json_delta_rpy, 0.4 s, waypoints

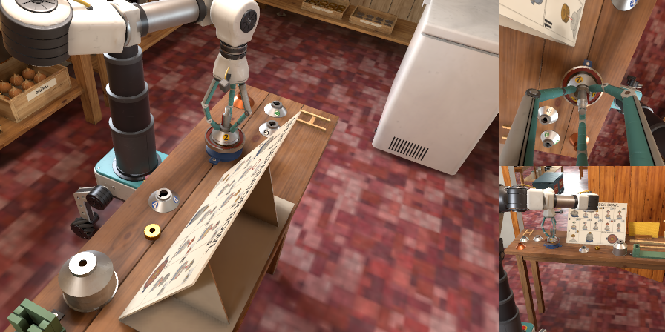R 463 -211 85, 0 0 -100, -96 29 0, 29, tips 0 -20 199, 19 11 200, -18 11 199. Base. Camera 750 -942 715, -20 69 -70, 92 38 11

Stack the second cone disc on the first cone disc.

{"arm": {"position": {"x": 1.1, "y": 2.7, "z": 66.5}, "grip": 0.23, "thumb": {"thumb_x": 0.0, "thumb_y": -7.9, "thumb_z": -0.2}, "index": {"index_x": 6.0, "index_y": 3.5, "index_z": -0.4}, "middle": {"middle_x": -6.6, "middle_y": 3.6, "middle_z": -0.1}}, "base": {"forward": 0.1, "left": -0.2, "turn_left": 0.0}}
